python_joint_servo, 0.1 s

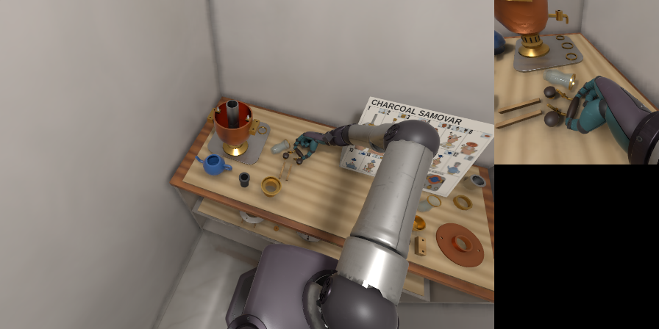R joints 8 81 15 60 -136 -49 102, 614 158 27, -39 32 -86, 63 77 0, 30, tips 15 15 124, 15 76 125, 6 43 72, -10 40 64, -21 39 58. Torso joints 749. Base. Camera 7 178 859, 48 18 -86, 35 -94 0
arm.servo_j([0.146, 1.410, 0.263, 1.045, -2.382, -0.858, 1.778])
arm.gripper.move(0.030)
arm.move_thumb(0.015, 0.015, 0.124)
arm.move_index(0.015, 0.076, 0.125)
arm.move_middle(0.006, 0.043, 0.072)
arm.move_ring(-0.010, 0.040, 0.064)
arm.move_little(-0.021, 0.039, 0.058)
torso.move(0.749)
base.move(0.000, 0.000, 0.000)

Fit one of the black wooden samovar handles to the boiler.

arm.servo_j([0.147, 1.403, 0.263, 1.054, -2.381, -0.856, 1.777])
arm.gripper.move(0.015)
arm.move_thumb(0.017, 0.045, 0.117)
arm.move_index(0.019, 0.047, 0.117)
arm.move_middle(0.006, 0.043, 0.069)
arm.move_ring(-0.010, 0.040, 0.061)
arm.move_little(-0.020, 0.039, 0.056)
